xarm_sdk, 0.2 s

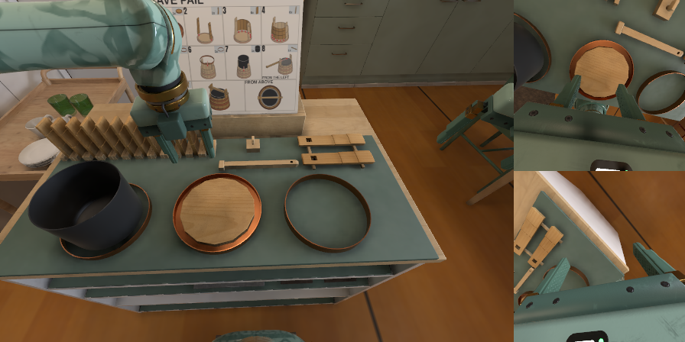R 451 -447 180, 16 3 -99, -51 -85 -11, 110. L 458 114 180, 1 -6 -100, 10 -99 6, 62. Base. Camera 167 -2 485, 62 -2 -78, -3 -100 0
right.set_servo_cartesian([450.5, -446.7, 180.2, -173.5, -7.1, -31.5])
right.set_gripper_position(850)
left.set_servo_cartesian([457.7, 114.3, 180.3, 176.7, -0.2, 6.0])
left.set_gripper_position(476)
base.move(0.0, 0.0, 0.0)

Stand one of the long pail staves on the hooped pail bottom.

right.set_servo_cartesian([421.7, -460.5, 179.7, -173.5, -7.0, -14.5])
left.set_servo_cartesian([476.7, 70.3, 169.6, 168.5, 4.0, 19.2])
left.set_gripper_position(443)
base.move(0.2, -0.2, 0.0)
